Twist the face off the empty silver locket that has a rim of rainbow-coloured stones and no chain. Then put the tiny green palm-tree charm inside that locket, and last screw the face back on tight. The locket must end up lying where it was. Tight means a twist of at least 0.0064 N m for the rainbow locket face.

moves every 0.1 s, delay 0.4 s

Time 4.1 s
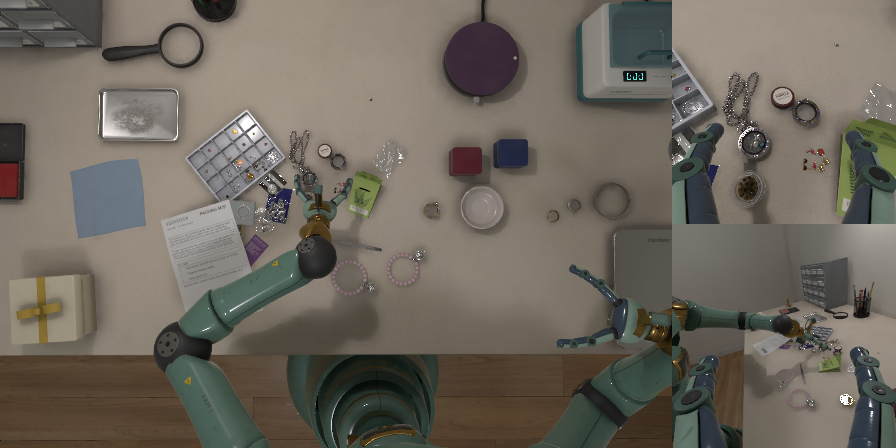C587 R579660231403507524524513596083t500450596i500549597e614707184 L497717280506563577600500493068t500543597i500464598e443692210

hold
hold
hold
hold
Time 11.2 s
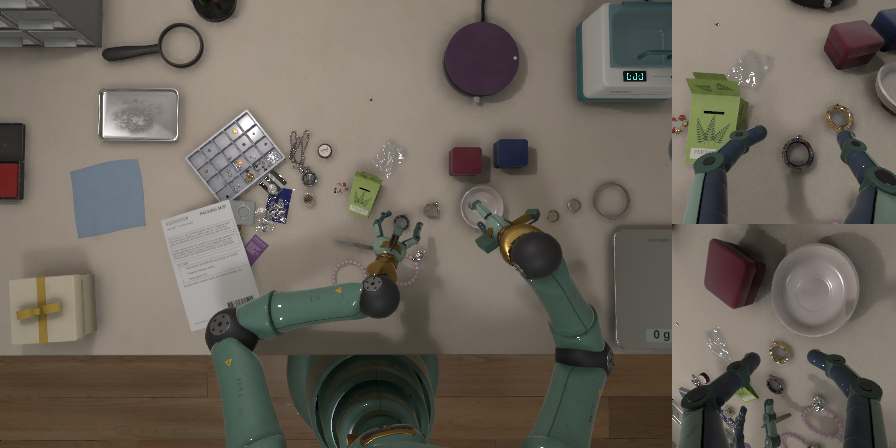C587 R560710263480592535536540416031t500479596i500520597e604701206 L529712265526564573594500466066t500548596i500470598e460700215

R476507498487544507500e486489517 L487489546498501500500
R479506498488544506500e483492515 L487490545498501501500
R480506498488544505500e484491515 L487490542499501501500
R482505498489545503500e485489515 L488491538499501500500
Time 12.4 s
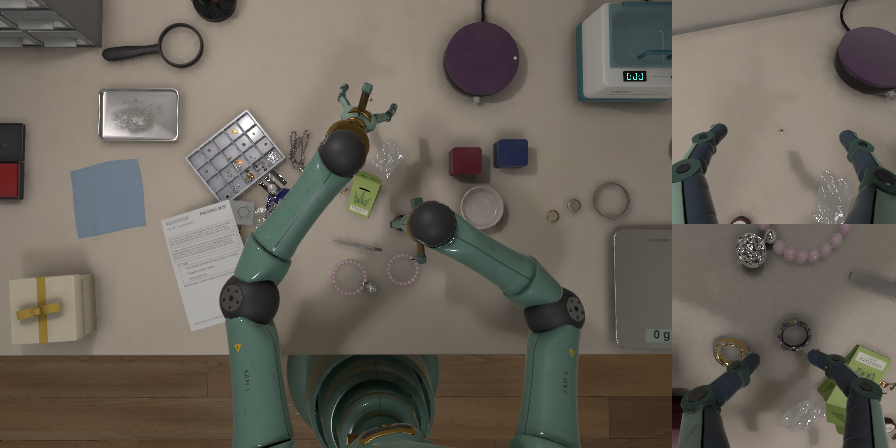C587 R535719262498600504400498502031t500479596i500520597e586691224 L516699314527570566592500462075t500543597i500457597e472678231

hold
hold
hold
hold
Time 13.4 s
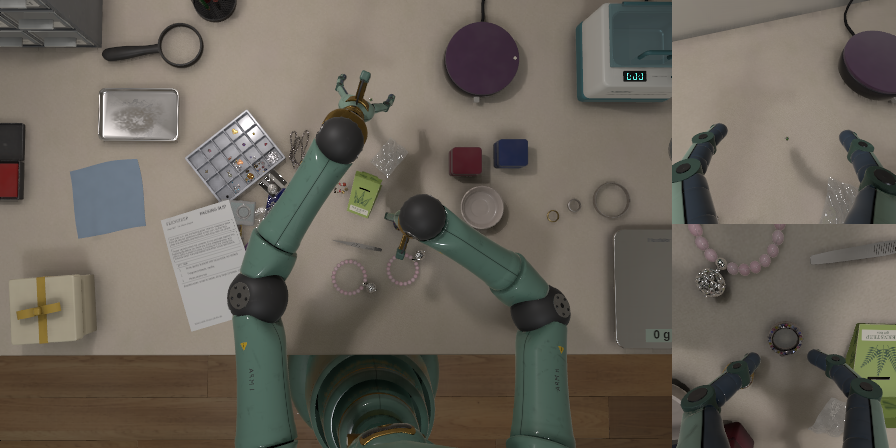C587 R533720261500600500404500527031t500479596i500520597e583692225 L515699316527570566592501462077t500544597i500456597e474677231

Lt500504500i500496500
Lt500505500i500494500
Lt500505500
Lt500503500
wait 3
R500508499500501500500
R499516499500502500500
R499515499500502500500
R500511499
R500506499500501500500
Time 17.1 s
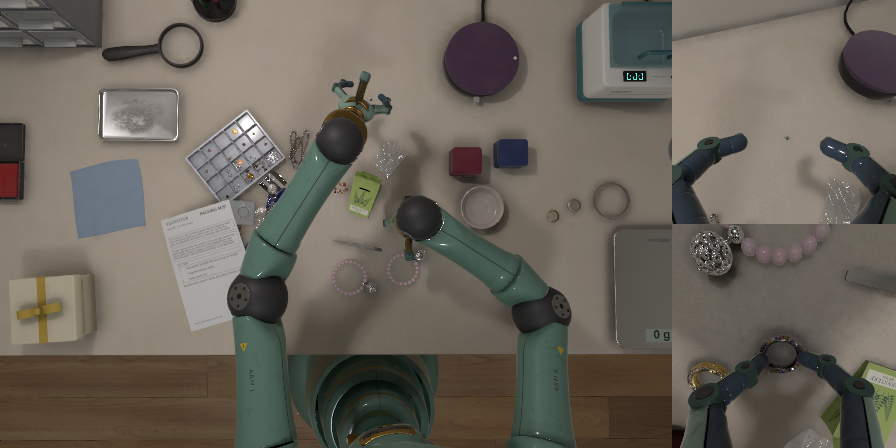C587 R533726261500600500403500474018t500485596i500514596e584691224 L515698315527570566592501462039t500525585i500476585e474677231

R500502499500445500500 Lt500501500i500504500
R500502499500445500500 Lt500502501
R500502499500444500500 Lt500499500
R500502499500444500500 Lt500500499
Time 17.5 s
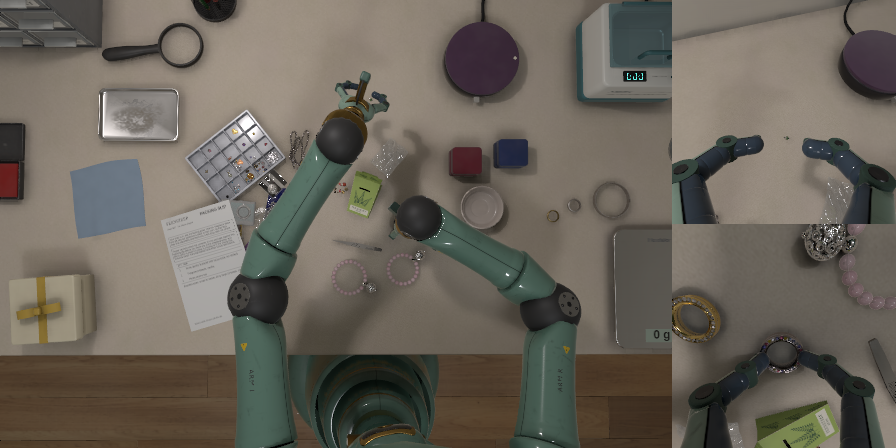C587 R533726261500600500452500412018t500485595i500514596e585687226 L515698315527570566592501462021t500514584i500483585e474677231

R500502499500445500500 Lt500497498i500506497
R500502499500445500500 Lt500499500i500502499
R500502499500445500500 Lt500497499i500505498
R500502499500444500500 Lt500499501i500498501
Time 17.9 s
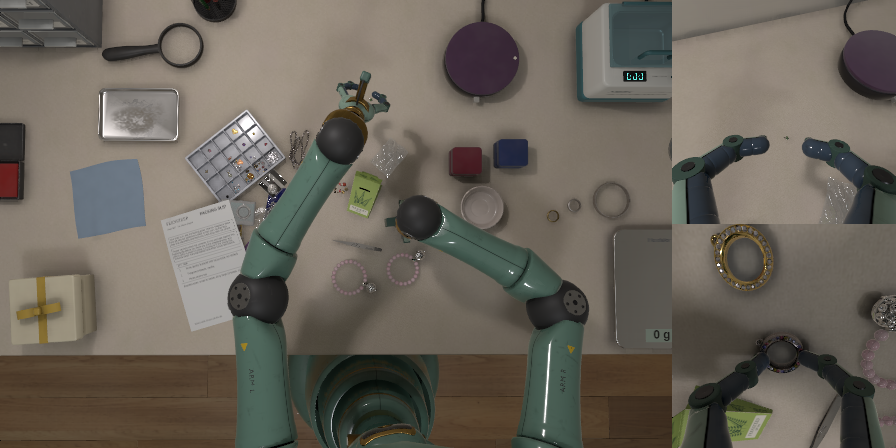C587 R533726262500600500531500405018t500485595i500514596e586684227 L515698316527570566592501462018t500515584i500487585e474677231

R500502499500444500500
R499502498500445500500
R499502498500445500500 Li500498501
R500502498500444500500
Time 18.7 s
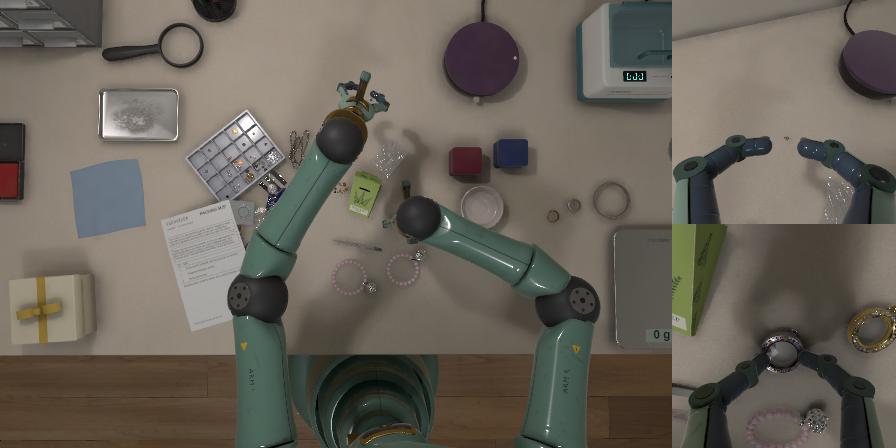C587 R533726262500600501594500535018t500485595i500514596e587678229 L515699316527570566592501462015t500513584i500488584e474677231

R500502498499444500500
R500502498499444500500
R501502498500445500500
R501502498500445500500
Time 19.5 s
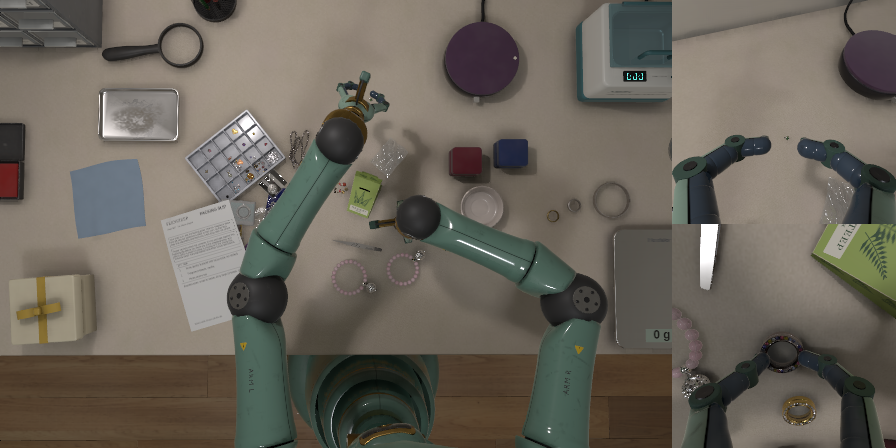C587 R533726262500600500460500592018t500485595i500514596e587674230 L515698316527570566592501462015t500513584i500487585e474677231

hold
R501500499
R501498499499501500500t500507497i500488495
R501497499500507500500t500500499i500498499
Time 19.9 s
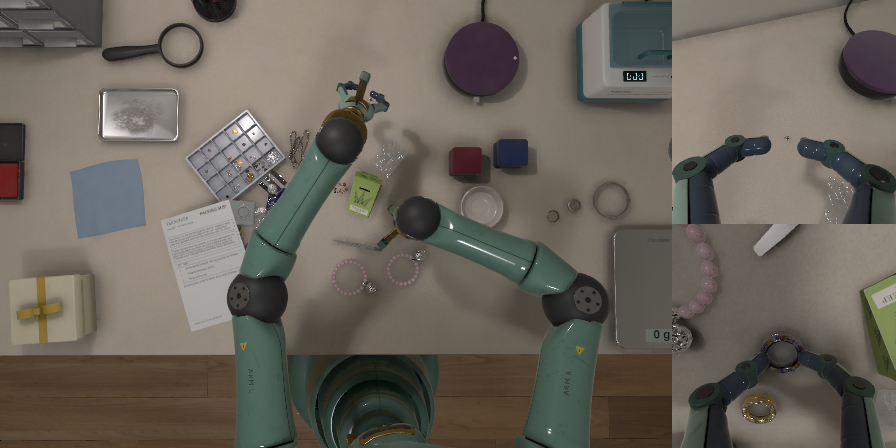C587 R533726262500600501428500570018t500485595i500514596e587673230 L515698316527570566592501462015t500513584i500487585e474677231

R500496498500516500500t500495501i500505501
R500497498500529500500t500494501i500507501
R500499499500540500500
R500499499500544500500
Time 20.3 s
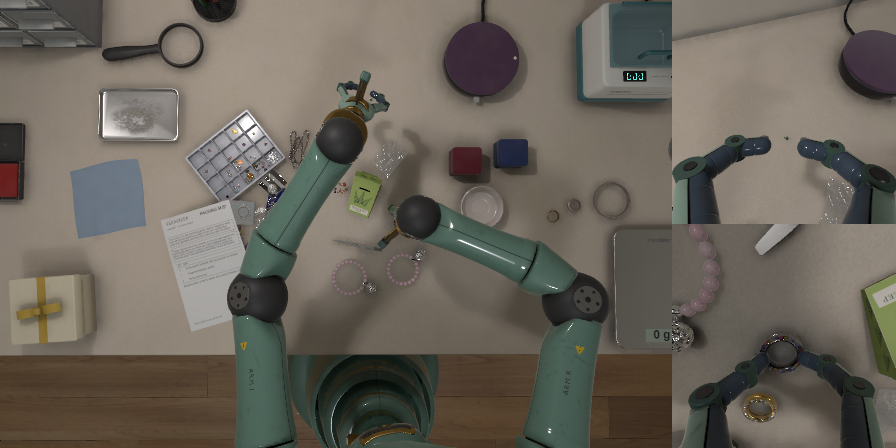C587 R533725262500600500431500573019t500485595i500514596e587673230 L515699316527570566592501462015t500513584i500487585e474677231

R500499499500542500500i500501500
R500499499500527500500
hold
hold
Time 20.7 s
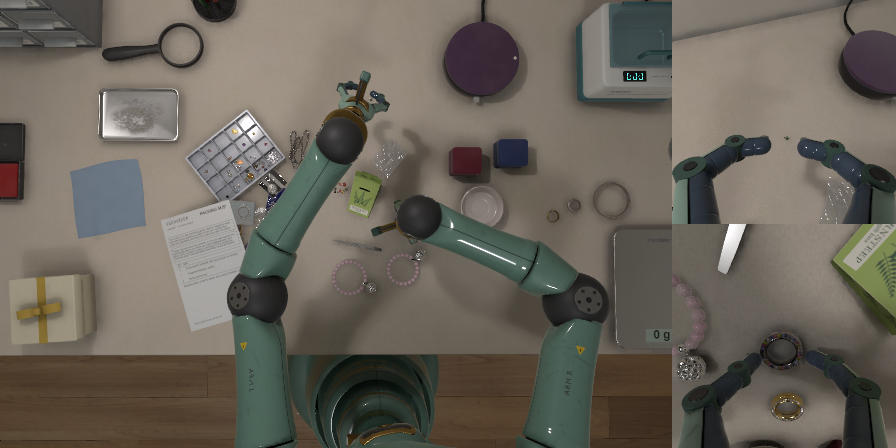C587 R533725262500600500477500597030t500479596i500520597e587674230 L515698316527570566592501462015t500513584i500487585e474677231

R500499499501500500500
Rt500501500
hold
R500500498
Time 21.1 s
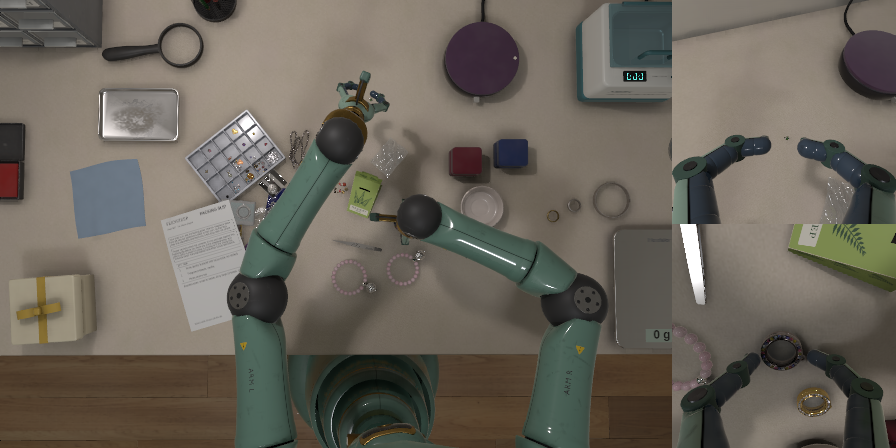C587 R533725262500600499501501600031t500479596i500520597e587674230 L515698316527570566592501462015t500513584i500487585e474677231

R501503497
R501505497
hold
R500501498
hold
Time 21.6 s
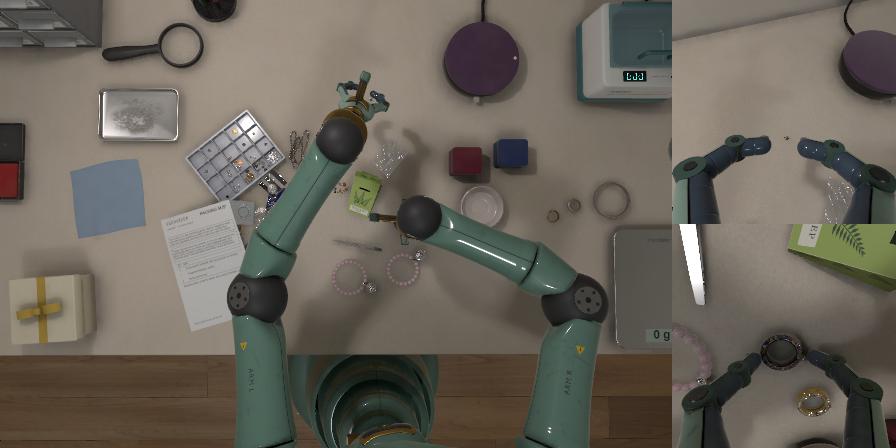C587 R533725261500600500501500600030t500480596i500520597e588675230 L515699316527570566592501462015t500513584i500487585e474677231

hold
Rt500505500i500495500
hold
Rt500503500i500500501
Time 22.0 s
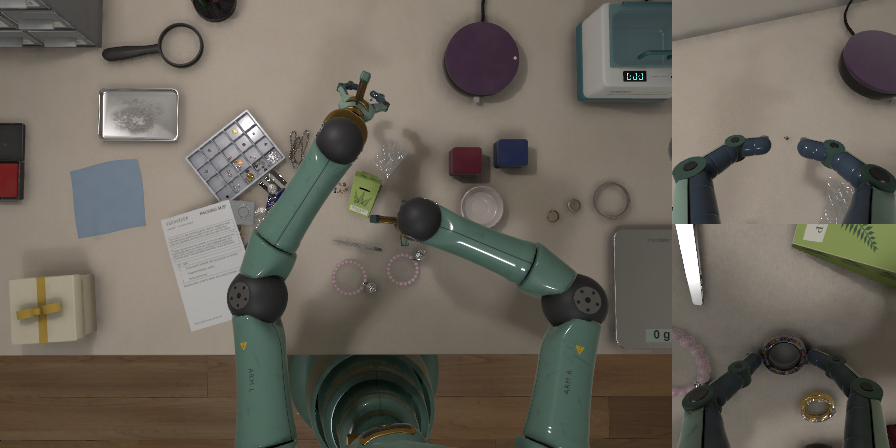C587 R534726261500600500501500600030t500480596i500520597e588675229 L515699316527570566592501462015t500513584i500487585e474677231

Rt500505498i500492498
Rt500510496i500483494
Rt500514495i500477491
hold
Rt500511497i500484495
hold
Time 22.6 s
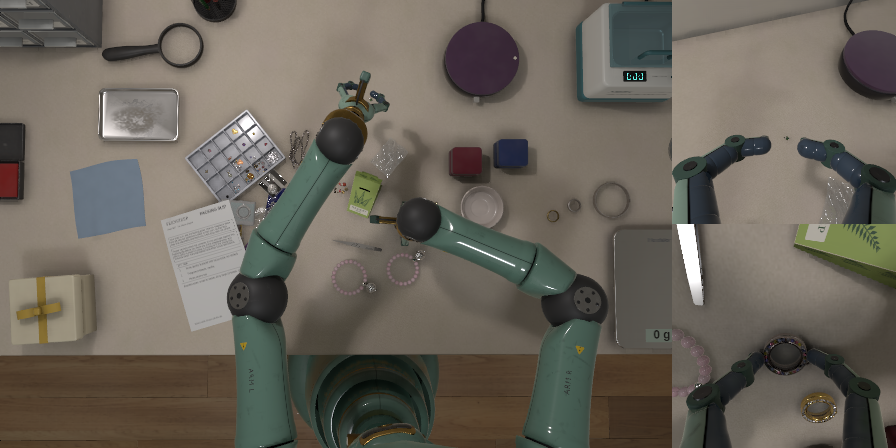C587 R534726261500600500501500600027t500482596i500520597e588675229 L515699316527570566592501462015t500513584i500487585e474677231

Rt500510497i500485495
Rt500511496i500483493
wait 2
R501502499500499500500
R501502499500492500500
R500502499500483500500
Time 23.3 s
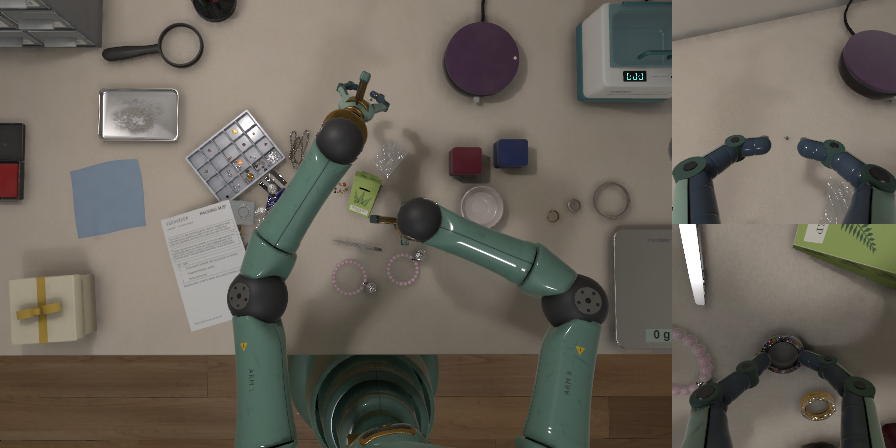C587 R534726261500600500501500600018t500486595i500515596e588675229 L515699316527570566592501462015t500513584i500487585e474677231

R500502499500468500500
R501502499500455500500
R501502499500449500500
R501502499500452500500
R501502499500469500500
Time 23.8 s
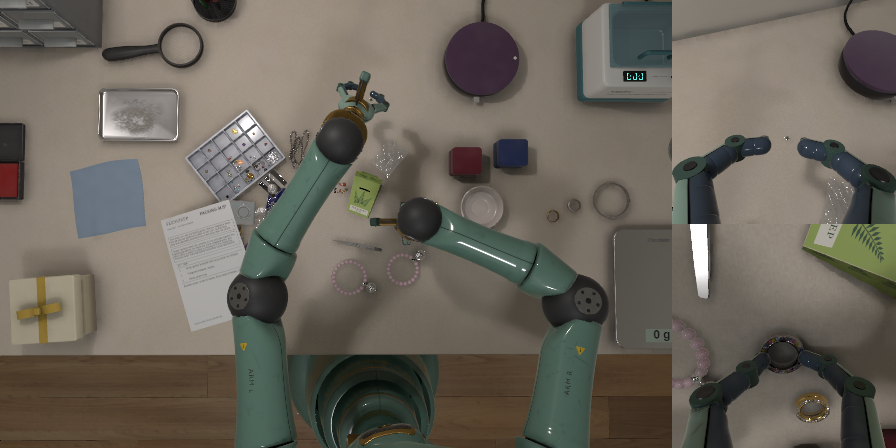C587 R533726261500600500483500599018t500486595i500515596e588674230 L515698316527570566592501462015t500513584i500487585e474677231

hold
hold
hold
R500495499
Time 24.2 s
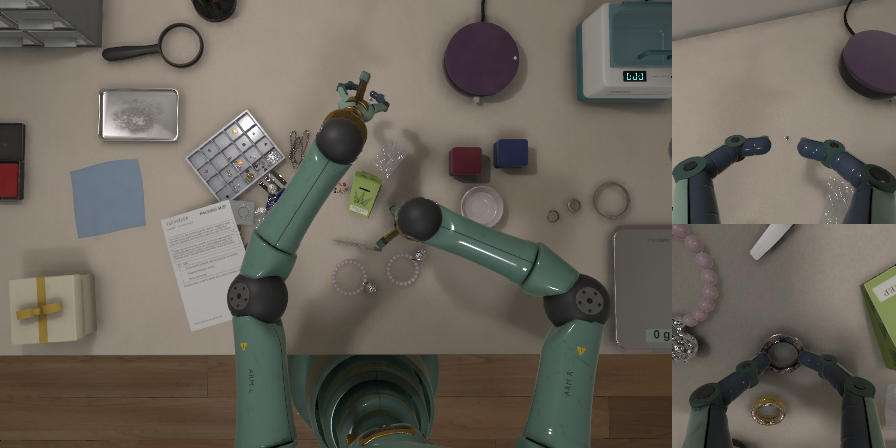C587 R533726261500600500425500566018t500486595i500515596e588673230 L515699316527570566592501462015t500513584i500487585e474677231

R501488498
R507479497500501500500
R515475495500503500500
R528481493500507500500
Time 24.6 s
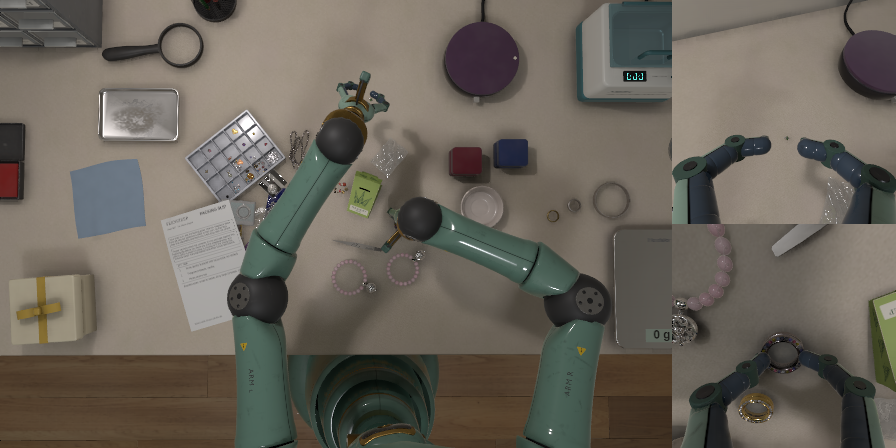C587 R534725261500600500422500563018t500486596i500515596e588673230 L515699316527570566592501462015t500513584i500487585e474677231

R538489491500511500500
R540495490500513500500
R536498491500514499500
R530500492500513499500
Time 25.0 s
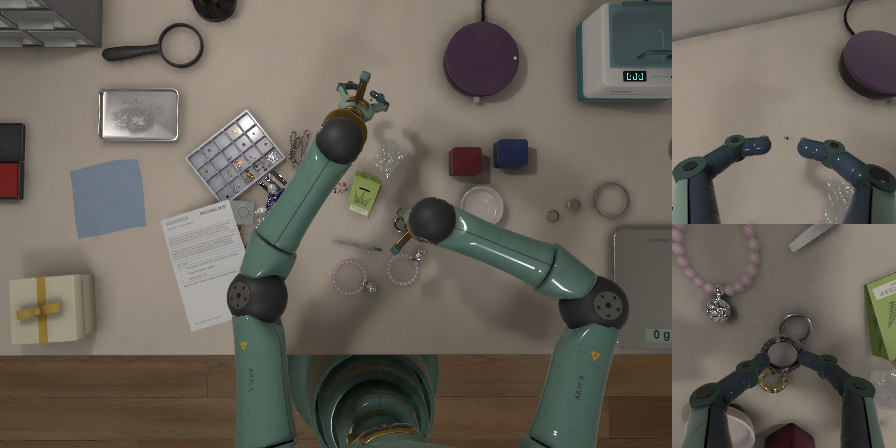C587 R540717259500600500426500567018t500485596i500515596e595668228 L515698316527570566592501462015t500513584i500487585e474677231

R525500494500511500500
R519499495500507500500
R514499496
R508499497
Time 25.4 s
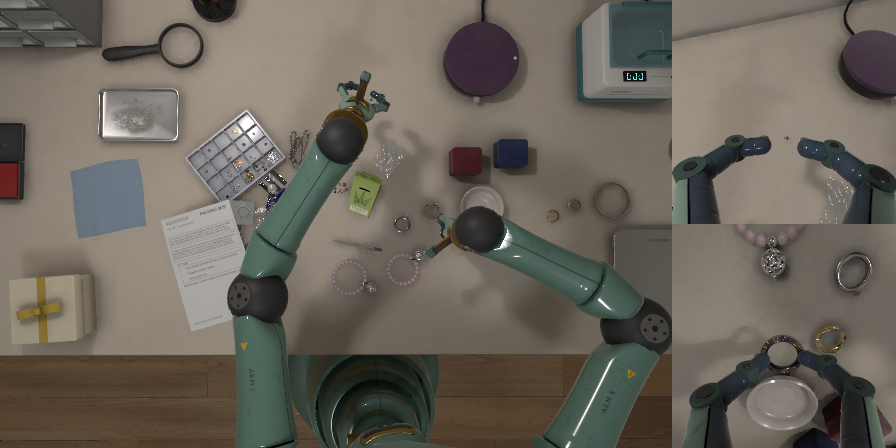C587 R556716256500600500440500580018t500485596i500515596e608668220 L515698316527570566592501462015t500513584i500487585e474677231

hold
hold
hold
L499498498
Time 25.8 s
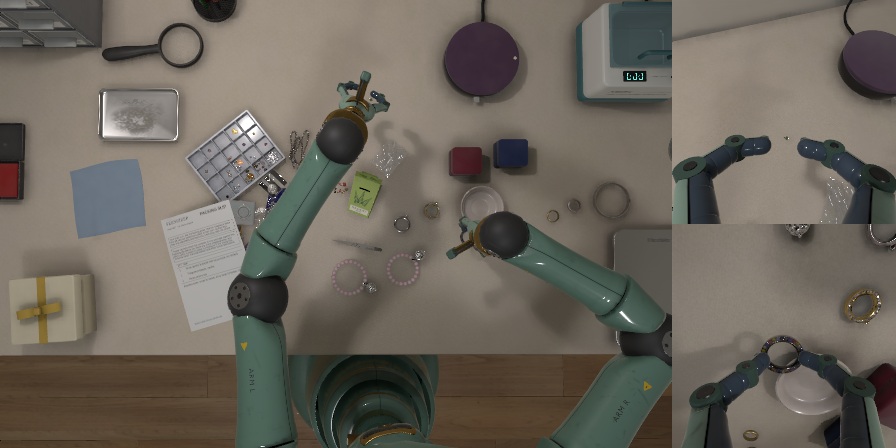C587 R562716255500600500445500584018t500485596i500515596e613667217 L515698316527570566592501462015t500513584i500487585e474677231

Re499502502 Le502500502
R499498499e500504502 Le501503503
Re500507502 Le500506504
Re501509503 Le500508504
Re501511503 L499497498e500510505
Re501512503 Le500511505
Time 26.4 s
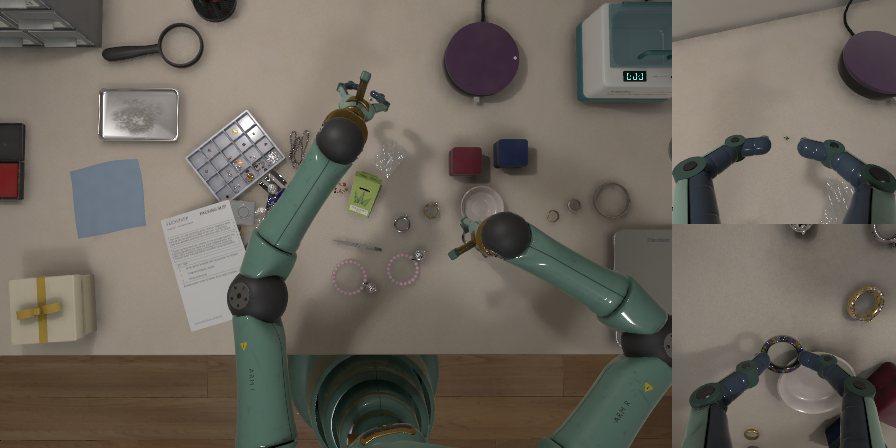C587 R562716255500600500445500584018t500485596i500515596e613668217 L515698316527570566592501462015t500513584i500487585e474677232

Re501512504 Le500510506
Re501512504 Le500510506
Re500513504 Le501511506
Re500513504 L500499498e502511506
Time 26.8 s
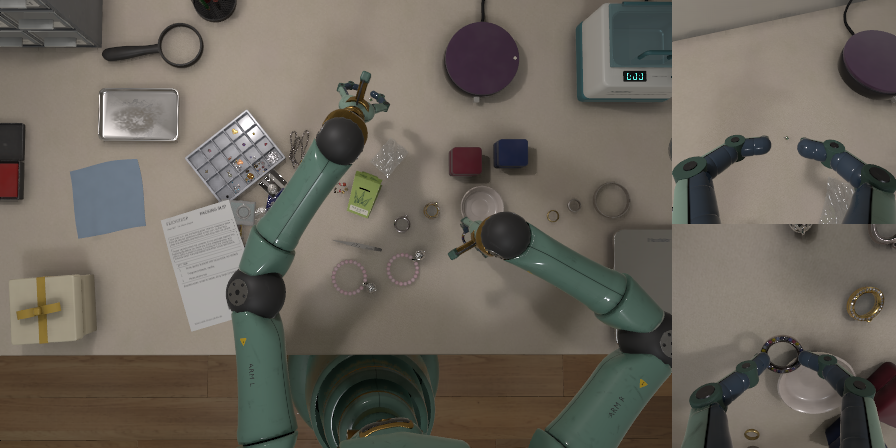C587 R562716255500600500445500584018t500485596i500515596e613672218 L515698315527570566592501462015t500513584i500487585e472682233

R500499499e500511504 Le502509505
R500500499e500509503 Le502506504
Re499507503 L499500499e502505503
R499500499
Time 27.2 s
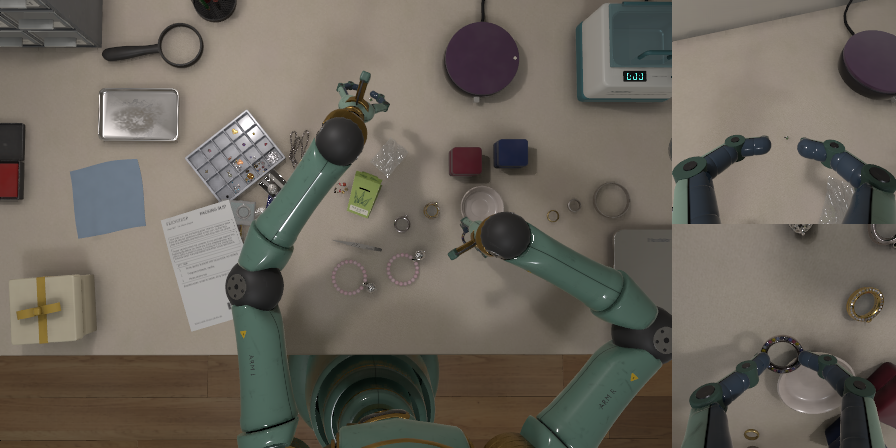C587 R562716255500600500445500584018t500485596i500515596e614678219 L515698315527570566592501462015t500513584i500487585e471687235

hold
hold
hold
hold
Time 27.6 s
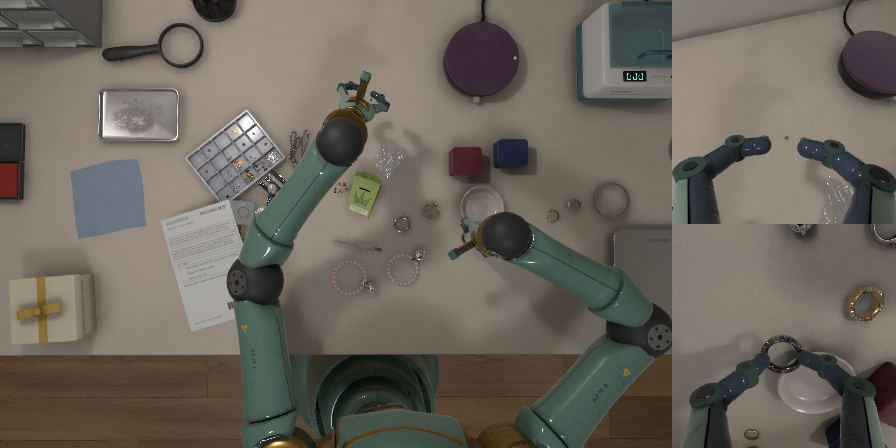C587 R562716255500600500445500584018t500485596i500515596e614680220 L515698316527570566592501462015t500513584i500487585e471689236

L500500498
hold
hold
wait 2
L502512502498502500500
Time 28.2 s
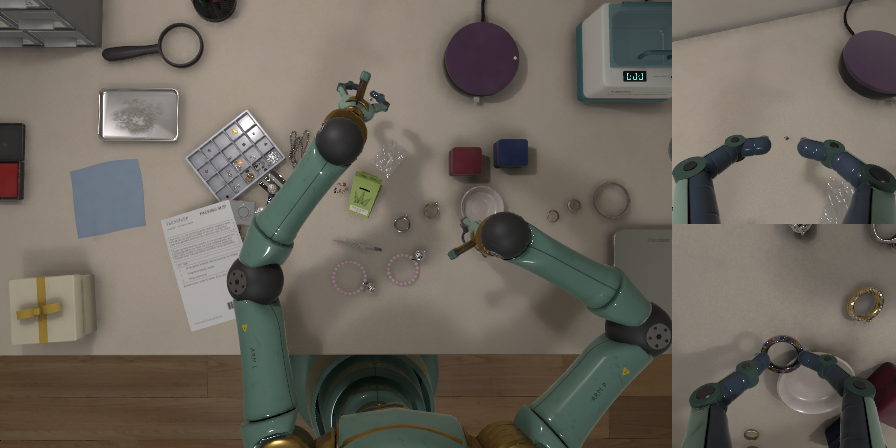C587 R562716255500600500445500584018t500485596i500515596e614680220 L515698315527570566592501462015t500513584i500487585e471689236

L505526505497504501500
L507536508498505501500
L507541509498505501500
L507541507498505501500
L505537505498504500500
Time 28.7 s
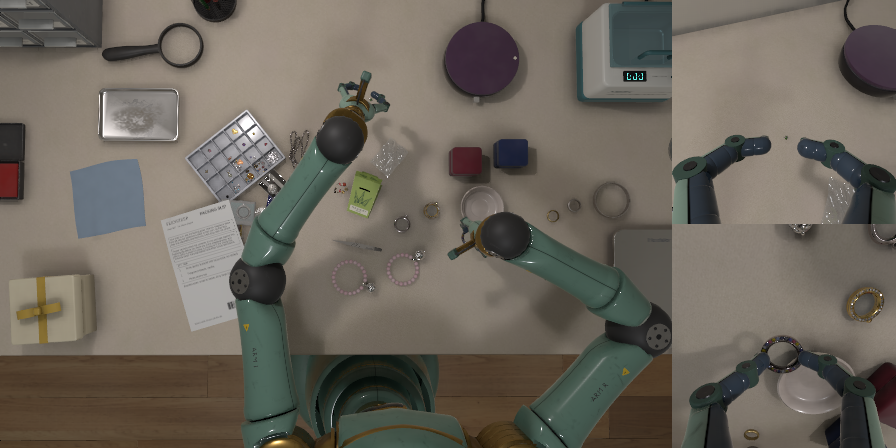C587 R562716255500600500445500584018t500485596i500515596e614680220 L516704317528572563591500459015t500513584i500487585e473691237

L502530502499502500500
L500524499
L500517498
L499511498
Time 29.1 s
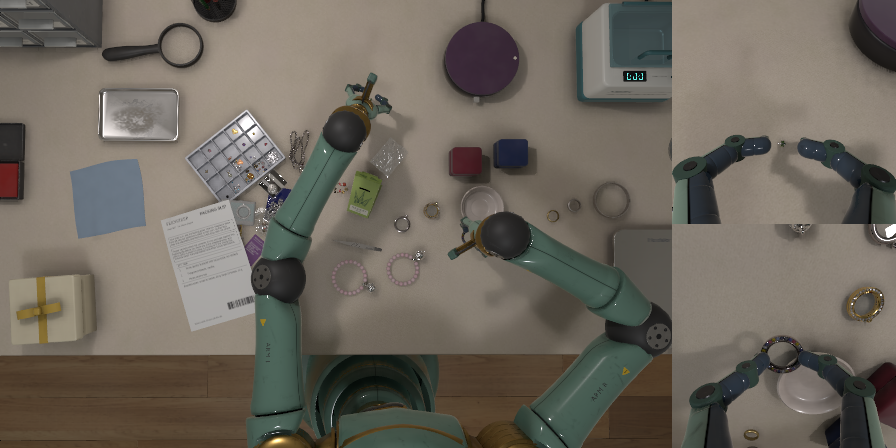C587 R562716255500600500445500584018t500485596i500515596e614680220 L519721321532574559588500453015t500513584i500487585e482695237

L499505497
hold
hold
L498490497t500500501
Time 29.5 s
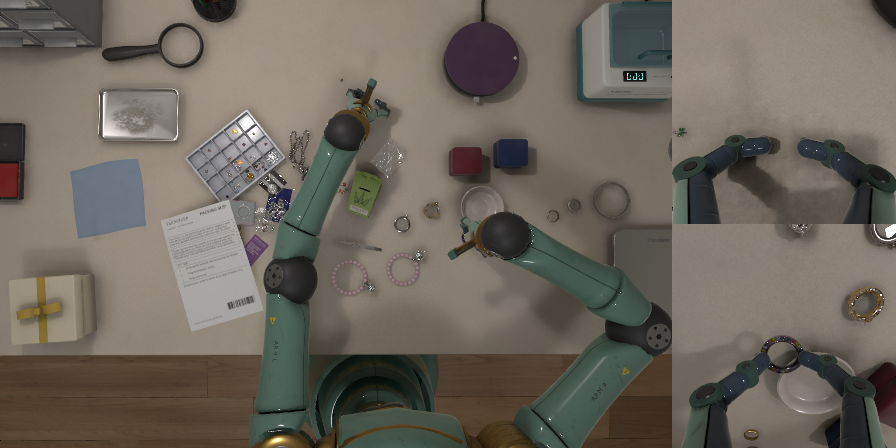C587 R562716255500600500445500584018t500485596i500515596e614680220 L520730321532574559588500452015t500513584i500487585e484698236

L496480499
L487474503502499499500
L477475506504498498500
L472480508505497497500
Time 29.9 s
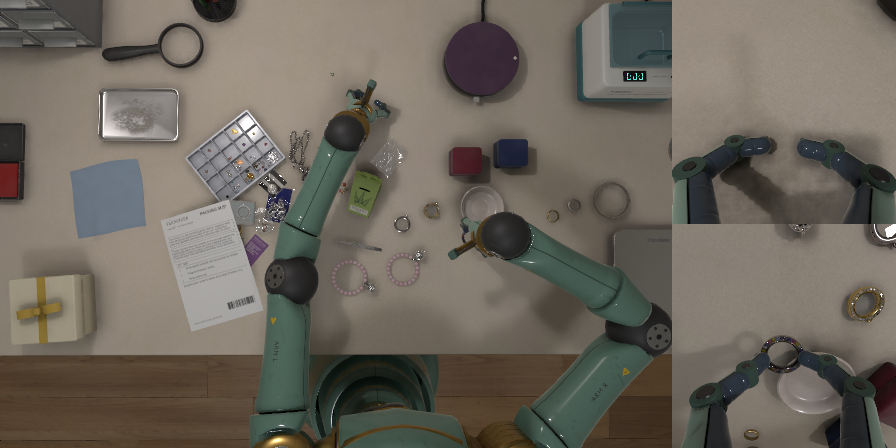C587 R562716255500600500445500584018t500485596i500515596e614680220 L520729321532574559588500452015t500513584i500487585e484697236

L473484508506497497500
L477487507506498497500
L480489506505498497500
L484491504504498498500
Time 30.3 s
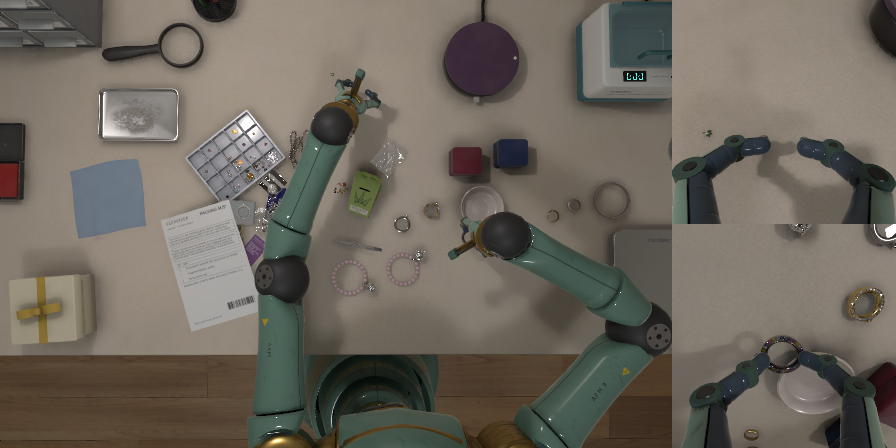C587 R562716255500600500445500584018t500485596i500515596e614680220 L512719325532571563589500455015t500513585i500487585e479694237

L488494502504498499500
L493497500502499499500
hold
L500498497
